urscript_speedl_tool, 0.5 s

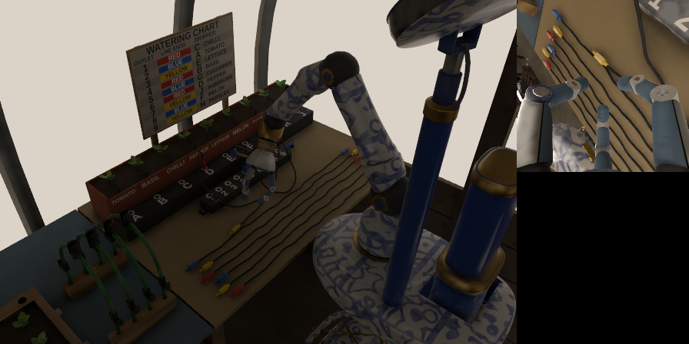R -36 950 1091, -30 78 -54, 48 62 63, 44, tips 0 -30 146, 26 15 146, -26 15 146. Base. Camera 1037, -1 62 79, 100 1 0

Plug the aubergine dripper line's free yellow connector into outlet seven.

speedl(in_tool([0.011, -0.056, 0.130, 0.01, -0.04, 0.30]), a=5)
rq_move(176)
set_thumb([0.000, 0.000, 0.000])
set_index([0.000, 0.000, 0.000])
set_middle([0.000, 0.000, 0.000])
set_base([0.000, 0.000, 0.000])
